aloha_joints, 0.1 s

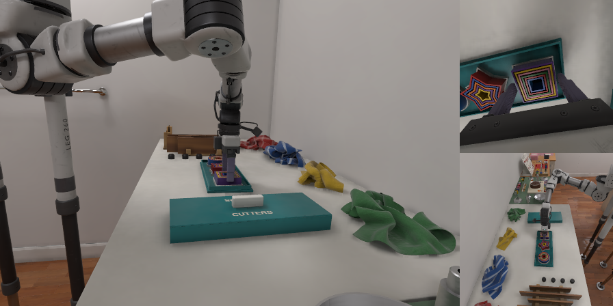R joints 6 103 -107 113 -84 70 81, 546 335 42, 0 0 -100, 40 -92 0, 81. Torso joints 636. Base. Camera 727 -426 272, -22 95 -21, 97 23 4
[0.102, 1.794, -1.862, 1.972, -1.471, 1.222, 1.407, 0.74, 0.636, 0.000, 0.000, 0.000]

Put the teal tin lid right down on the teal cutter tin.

[0.182, 1.848, -1.796, 2.012, -1.408, 1.256, 1.352, 0.74, 0.636, 0.000, 0.000, 0.000]
